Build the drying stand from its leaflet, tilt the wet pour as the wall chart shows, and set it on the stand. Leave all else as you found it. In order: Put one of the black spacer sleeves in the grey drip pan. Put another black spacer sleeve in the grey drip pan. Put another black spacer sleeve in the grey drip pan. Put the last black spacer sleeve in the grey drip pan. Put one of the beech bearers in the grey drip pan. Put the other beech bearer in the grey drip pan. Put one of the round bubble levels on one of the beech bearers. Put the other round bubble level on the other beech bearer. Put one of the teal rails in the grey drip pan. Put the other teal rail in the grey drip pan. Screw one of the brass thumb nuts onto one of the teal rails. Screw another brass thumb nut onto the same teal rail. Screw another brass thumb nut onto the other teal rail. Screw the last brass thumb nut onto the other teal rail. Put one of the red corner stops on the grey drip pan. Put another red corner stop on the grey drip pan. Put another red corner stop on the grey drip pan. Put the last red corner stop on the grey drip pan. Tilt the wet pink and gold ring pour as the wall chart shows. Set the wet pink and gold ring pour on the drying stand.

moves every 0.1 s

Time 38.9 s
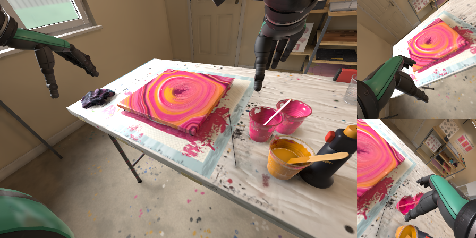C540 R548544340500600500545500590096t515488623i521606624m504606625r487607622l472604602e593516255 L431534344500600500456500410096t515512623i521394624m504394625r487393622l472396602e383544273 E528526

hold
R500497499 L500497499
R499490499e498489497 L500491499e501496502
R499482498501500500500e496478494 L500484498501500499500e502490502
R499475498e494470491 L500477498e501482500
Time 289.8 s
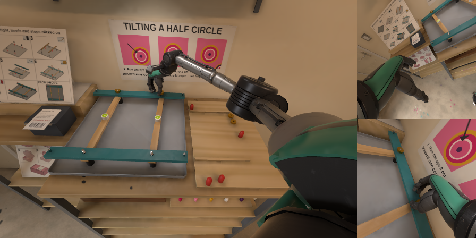C542 R480600414500600500429500570028t515526624i524569625m506568625r490540566l479539560e552550333 L385566263500600500522500402096t515512623i521394624m504394625r487393622l472396602e401521156 E467538

R507499491
R515499484
R521500495e524498498
R523500512
R526500524
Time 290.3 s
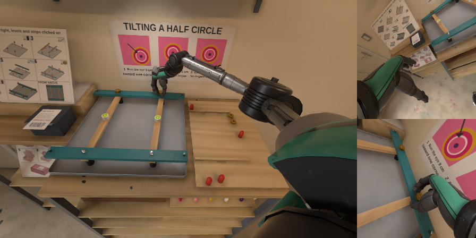C542 R486599412500600501429499570031t515526624i524569625m507575626r490540566l479539560e560550332 L385566263500600500522500402096t515512623i521394624m504394625r487393622l472396602e401521157 E467538

R526501526m499492499
R508501521i499495500m499493499
R486501513i498493499m500499500
R476499501i500498500
R479499490
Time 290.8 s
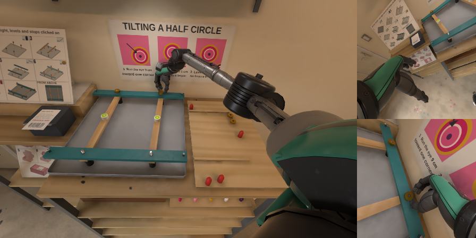C542 R487600420500600500429500570028t514525624i523567625m506568625r490540566l479539560e549549333 L385566263500600500522500402096t515512623i521394624m504394625r487393622l472396602e401521156 E467538

R481499483i500501500
R481500479t506503500
R492500477t508508500
R507500480
R519500495t500501500
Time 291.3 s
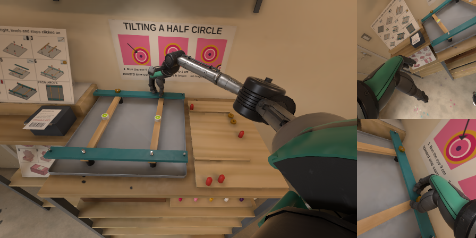C542 R483600410500600501429500570027t516526625i523568625m506568625r490540566l479539560e559551332 L385567263500600500522500402096t515512623i521394624m504394625r487393622l472396602e401521156 E467538

R523500512
R527500524
R526501526
R508501521m499494498
R486500512i499493499m500499500
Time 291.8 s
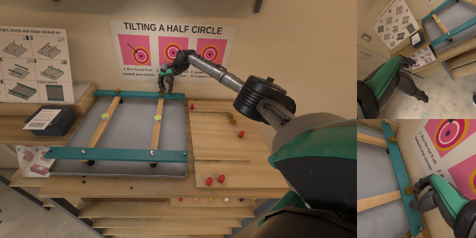C542 R493600419500600500429500570029t515525625i524571626m506569625r490540566l479539560e555550333 L385567263500600500522500402096t515512623i521394624m504394625r487393622l472396602e401521156 E467538

R476499500i500498500
R479499490e496497502
R481500483i500501500
R482500479
R492500477t508508499
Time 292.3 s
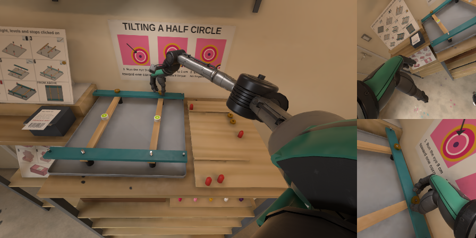C542 R481600415500600501429500570033t513521625i524568625m506568626r490540566l479539560e552549333 L384566263500600500522500402096t515512623i521394624m504394625r487393622l472396602e401521156 E467538

R507500480
R519500495t501501500
R523500512t499499500
R527500524
R526501526
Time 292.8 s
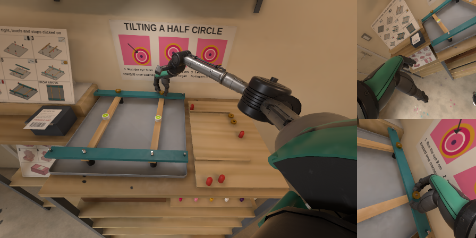C542 R489600415500600501429499570033t516525624i525572626m507573627r490540566l479539560e559550332 L385567263500600500522500402096t515512623i521394624m504394625r487393622l472396602e401521156 E467538

R508501521m499493498
R485500512i499493499m500499499
R476499500i500498500
R479499490
R482500484i500501500
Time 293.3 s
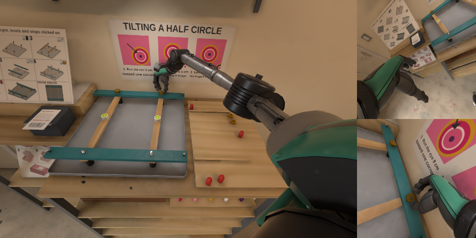C542 R486600419501600500429500571031t510522624i524568625m506568625r490540566l479539560e550549333 L385567263500600500522500402096t515512623i521394624m504394625r487393622l472396602e401521156 E467538

R482500479t506504500
R492500477t508508500e521501499
R506500480t504506500
R518500495t500501500
R524500512
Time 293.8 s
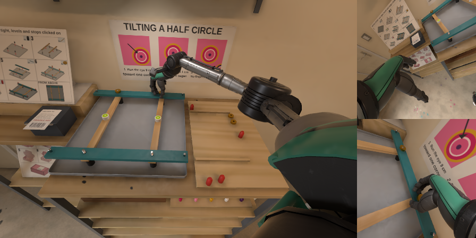C542 R485600410500600501429499570028t517526624i524568625m507569625r490540566l479539560e560550332 L385567263500600500522500402096t515512623i521394624m504394625r487393622l472396602e401521156 E467538

R527499524
R526501526t499499500
R508501521m499493499
R486500512i499494499m500499500
R476498500i500498500
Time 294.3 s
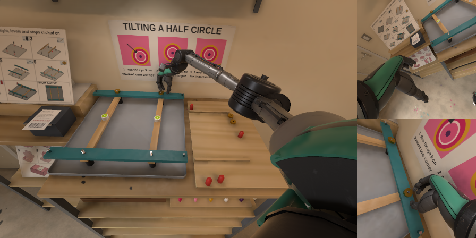C542 R489600420500600500429500570028t515525624i524568625m506567625r490540566l479539560e551549333 L384566263500600500522500402096t515512623i521394624m504394625r487393622l472396602e401521156 E467538

R479499490
R481500484
R482500479t506504500i500501500
R492500477t508508500e522501499
R507500480t505507499
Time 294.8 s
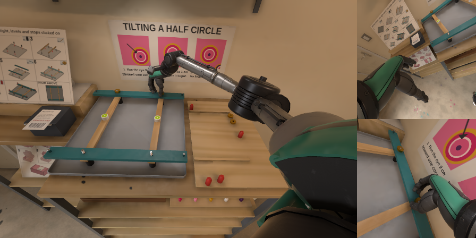C542 R481600412500600501429500570029t515524625i524568625m507568625r490540566l479539560e555550333 L385567263500600500522500402096t515512623i521394624m504394625r487393622l472396602e401521156 E467538

R518500495t500502500
R523499512t499499500
R527500523
R527501527t499499500m498494499
R509501522i499496499m499493498
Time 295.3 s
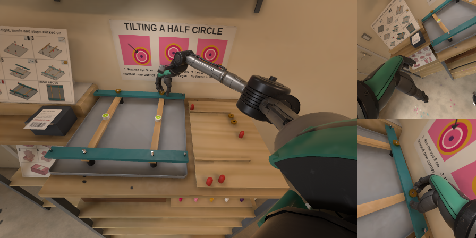C542 R492600417500600501429500570031t515525624i525574626m507569626r490540566l479539560e558549333 L385567263500600500522500402096t515512623i521394624m504394625r487393622l472396602e402521156 E467538

R486500513i499493499m500498500
R476499500i500498500
R479500490m500501500
R482499483i500501500
R481499480t506504500
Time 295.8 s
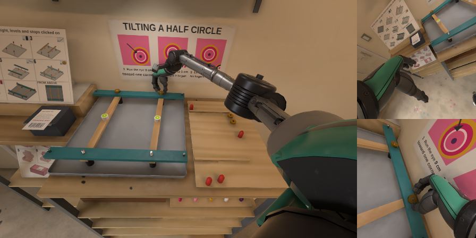C542 R484600417501600501429500571034t507519624i524568625m506568625r490540566l479539560e551549333 L385567263500600500522500402096t515512623i521394624m504394625r487393622l472396602e401521156 E467538

R484500485t510507500
Rt506508499
Rt501502499
Rt498499500
hold
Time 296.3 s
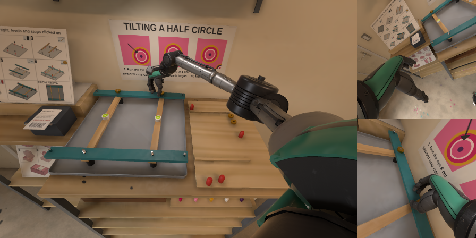C542 R480600414500600500429500570027t516526624i524568625m506568625r490540566l479539560e552550333 L385567263500600500522500402096t515512623i521394624m504394625r487393622l472396602e401521156 E467538

hold
R507499491
R514499484e530499499
R520499495
R523500512
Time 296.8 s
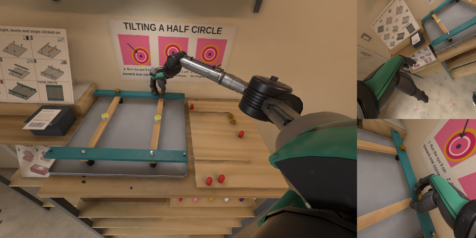C542 R485600410500600501429499570029t515525624i524568625m507570626r490540566l479539560e560550332 L385566263500600500522500402096t515512623i521394624m504394625r487393622l472396602e401521156 E467538

R526500524
R527501526m498493499
R513501517m499493499
R494500505i498493499m500498500
R483499493i499498500m500501500
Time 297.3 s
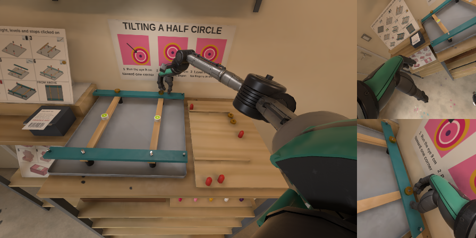C542 R491600419500600500429500570028t515525624i524568625m506567625r490540566l479539560e555549333 L384566263500600500522500402096t515512623i521394624m504394625r487393622l472396602e401521156 E467538

R484500487m500501500
R491500490
R498500496i501499500
hold
Rt500503500i500497500m500497500
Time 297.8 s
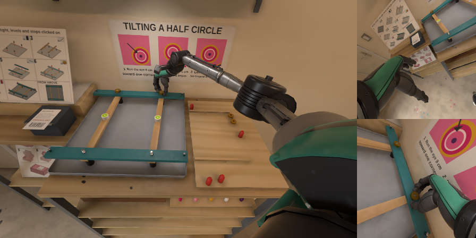C542 R487600415500600501429500571028t515525624i524568626m506568625r490540566l479539560e557550333 L385566263500600500522500402096t515512623i521394624m504394625r487393622l472396602e401521156 E467538

Rt500509500i500499500m500495500
Rt500505500m500499500
Rt500502500m500501500
Rt502514496i499491498m500492497r500500499l500500499
Rt503528489i498483495m500484493r500500497l501500497
Rt505538481i497478492m499479490
